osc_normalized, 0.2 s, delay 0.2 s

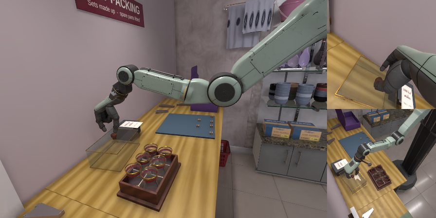R 819 158 150, -1 0 -100, 99 14 -1, 22, tips 20 28 148, 20 85 150, 8 53 89, -13 48 80. Camera 309 581 441, 45 -83 -33, -88 -46 -6

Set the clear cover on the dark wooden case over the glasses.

[0.001, -0.010, 0.000, 0.000, 0.000, 0.000, 0.62, 0.000, 0.000, 0.000, 0.000, 0.000, 0.000, 0.000, 0.000, 0.000, 0.000, 0.000, 0.000]
